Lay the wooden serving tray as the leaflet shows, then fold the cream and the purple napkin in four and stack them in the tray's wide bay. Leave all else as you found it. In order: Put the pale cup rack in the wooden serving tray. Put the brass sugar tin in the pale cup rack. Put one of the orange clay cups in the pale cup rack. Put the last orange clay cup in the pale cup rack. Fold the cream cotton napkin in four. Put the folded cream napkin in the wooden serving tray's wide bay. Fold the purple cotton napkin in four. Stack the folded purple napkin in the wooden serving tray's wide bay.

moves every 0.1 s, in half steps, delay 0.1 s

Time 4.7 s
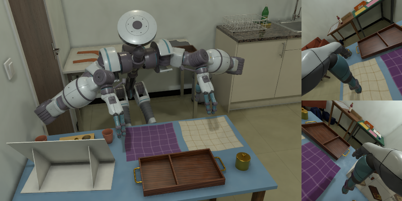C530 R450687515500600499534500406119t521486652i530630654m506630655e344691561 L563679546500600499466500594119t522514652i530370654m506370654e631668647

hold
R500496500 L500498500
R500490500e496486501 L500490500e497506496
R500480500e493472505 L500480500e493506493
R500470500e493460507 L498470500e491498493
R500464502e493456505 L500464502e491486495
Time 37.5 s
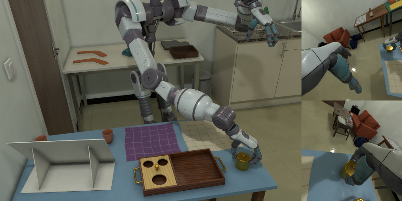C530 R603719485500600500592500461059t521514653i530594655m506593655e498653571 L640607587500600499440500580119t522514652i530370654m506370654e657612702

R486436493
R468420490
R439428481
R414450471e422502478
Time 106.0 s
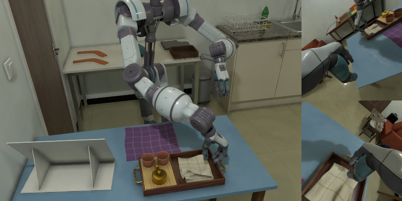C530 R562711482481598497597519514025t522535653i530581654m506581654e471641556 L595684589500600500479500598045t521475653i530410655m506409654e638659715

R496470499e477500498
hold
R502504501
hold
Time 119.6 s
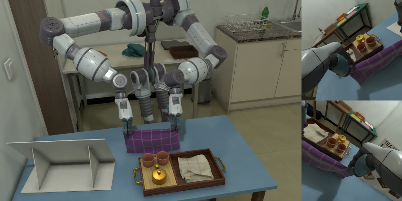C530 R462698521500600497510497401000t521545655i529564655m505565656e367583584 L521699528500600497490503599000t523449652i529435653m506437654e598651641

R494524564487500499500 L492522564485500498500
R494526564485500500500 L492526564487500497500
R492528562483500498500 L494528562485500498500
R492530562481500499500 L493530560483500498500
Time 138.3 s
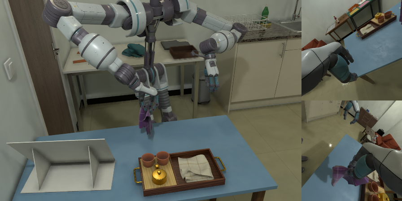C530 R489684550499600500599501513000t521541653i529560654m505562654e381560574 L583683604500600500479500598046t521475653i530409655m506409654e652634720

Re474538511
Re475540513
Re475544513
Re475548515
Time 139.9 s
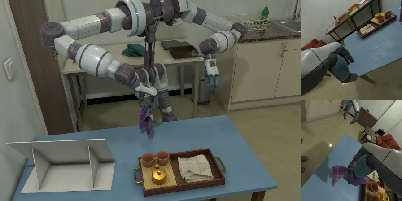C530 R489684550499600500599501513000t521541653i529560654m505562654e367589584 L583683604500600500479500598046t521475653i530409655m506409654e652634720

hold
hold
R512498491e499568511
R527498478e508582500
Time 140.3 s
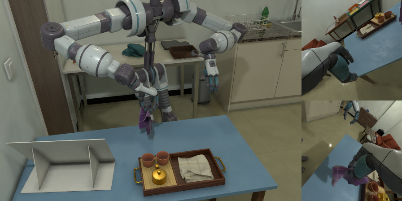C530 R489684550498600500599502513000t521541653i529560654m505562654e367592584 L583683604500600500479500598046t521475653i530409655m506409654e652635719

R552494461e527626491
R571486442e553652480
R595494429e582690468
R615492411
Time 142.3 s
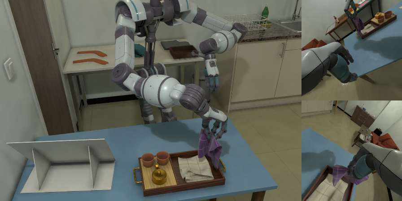C530 R563684482499600501599500514000t521541653i529560654m505562654e461639554 L584683604500600500479500598046t521475653i530409655m506409654e652635719

R480566493499500496500
R470562496498502494500
R461560494499502490500
R457554495501500487500
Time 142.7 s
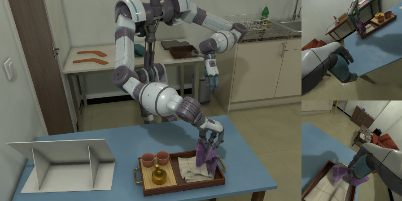C530 R558696481504600501599496514000t521541653i529560654m505562654e457645557 L583683604500600500479500598046t521475653i530409655m506409654e652635719

R453552494503500487500
R450548493501500487500
R448548493501500487500
R449548495501500487500
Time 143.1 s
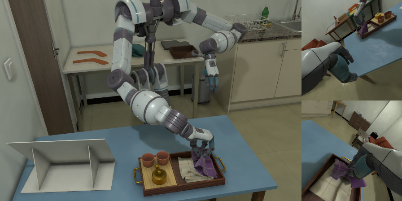C530 R548706480513599502598487514000t521541653i529560654m505562654e450650561 L583683604500600500479500598046t521475653i530409655m506409654e652635719

R448546493503500487500
R448546493503500489500
R448542491501500489500e486522516
R447544494501500489500
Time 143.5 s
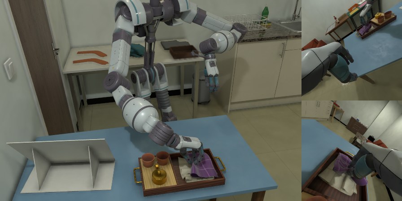C530 R538716478521598503597478514000t521541653i529560654m505562654e446655564 L583683604500600500479500598046t521475653i530409655m506409654e652635719

R457534495502500491500
R479518497
hold
hold
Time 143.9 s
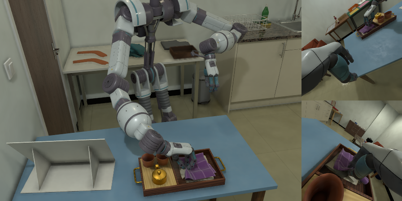C530 R533720478526597504596474514000t521541653i529560654m505562654e445656565 L583683604500600500479500598046t521475653i530409655m506409654e652635719

hold
hold
hold
R498498499t502518495i500495498m501496498
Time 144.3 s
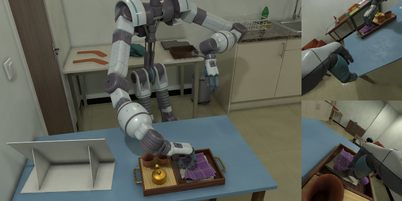C530 R533720478525597504596475514000t521541653i529560654m505562654e445656565 L583683604500600500479500598046t521475653i530409655m506409654e652635719

Rt501509497i500507501m500505499
R496500499t501498499i500516501m500515500
R494502500t501494500i500520501m500515500
R489502499t500491501i500512498m500514501
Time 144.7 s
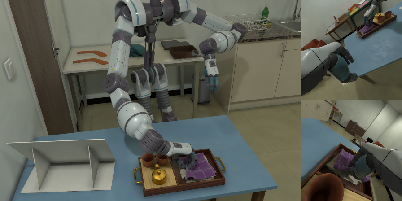C530 R532720478525597504596475514012t522541653i529572655m506574654e444656565 L583683604500600500479500598046t521475653i530409655m506409654e652635719

R487500497i500509499m500507500
R483496498m500503500
R483494498
R481490497
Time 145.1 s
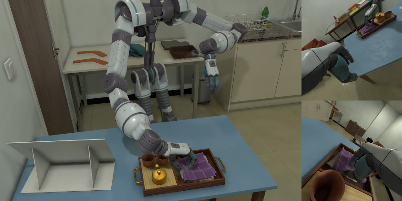C530 R529719477525597504596475514025t521535653i530581654m506581654e442656565 L583683604500600500479500598046t521475653i530409655m506409654e652635719

R481484497
R479478497499500502500
R482470496498500509500
R491454498498500515500
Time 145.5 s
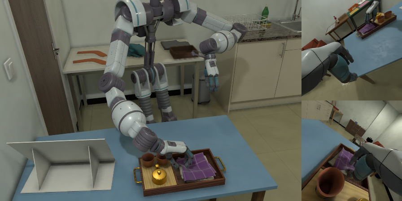C530 R524715477523597503596477514025t521535653i530581654m506581654e438654565 L583683604500600500479500598046t521475653i530409655m506409654e652635719

R499442498499500519500
R502460499499500513500
R502486501500500506500
hold
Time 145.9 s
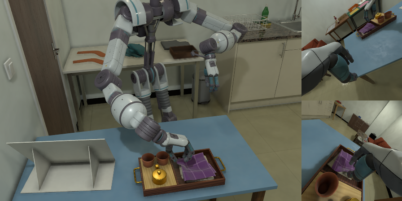C530 R524708477513599502598487514025t521535653i530581654m506581654e435650563 L583683604500600500479500598046t521475653i530409655m506409654e652635719

hold
hold
R500500500
R500492500t500497500i500503500m500503500
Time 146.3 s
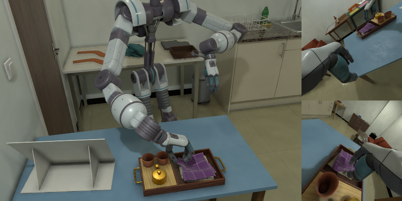C530 R524708476513599502598487514025t521535653i530581654m506581654e435650563 L583683604500600500479500598046t521475653i530409655m506409654e652635719

R500480500t500493500i500507500m500507500
R497460497500504500500t500490500i500509500m500510500
R492440492501508502500t500489500i500511500m500511500
R481436484499516504500t500489500i500511500m500511500
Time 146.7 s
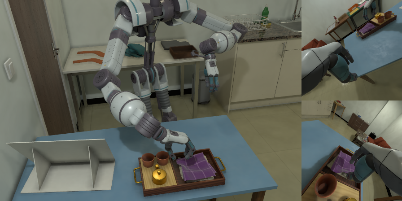C530 R523700476513599502599487511045t521526653i530591654m506591654e432648562 L583683604500600500479500598046t521475653i530409655m506409654e652635719

R469448477500524506500t500489500i500511500m500511500
R462466473501530510500t500490500i500509500m500509500
R461468469501532510500
R463464469501532510500e471482500
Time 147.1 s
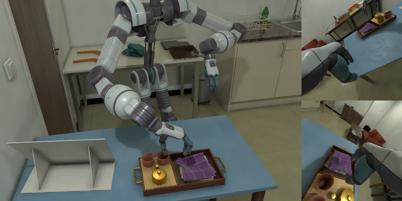C530 R517692471507600500600493495067t521515653i530602654m506602654e426644562 L583683604500600500479500598046t521475653i530409655m506409654e652635719

R463460469501530510500
R466464474500526508500
R476468480500520506500
R484482488501512504500
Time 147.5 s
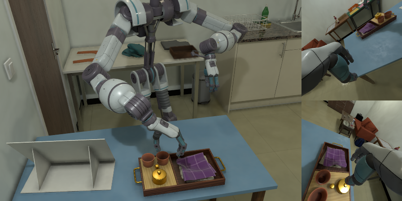C530 R509684465501600500596499473070t521513653i530603654m506603654e420639561 L583683604500600500479500598046t521475653i530409655m506409654e652635719

R494492493501506502500
hold
hold
hold
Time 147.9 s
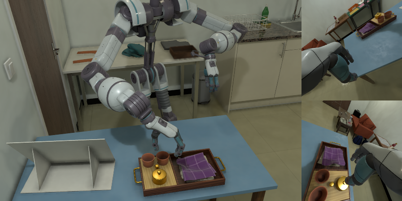C530 R508683464500600500596500470070t521513653i530603654m506603654e420638561 L583683604500600500479500598046t521475653i530409655m506409654e652635719

hold
hold
hold
R500500500
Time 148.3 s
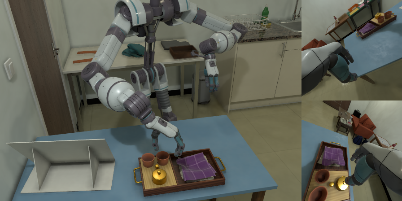C530 R508683464500600500596500471070t521513653i530603654m506603654e420638561 L583683604500600500479500598046t521475653i530409655m506409654e652635719

hold
hold
hold
hold
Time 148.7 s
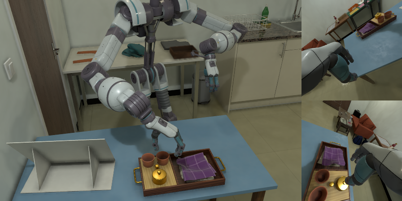C530 R508683464500600500596500471070t521513653i530603654m506603654e420638561 L583683604500600500479500598046t521475653i530409655m506409654e652635719

done
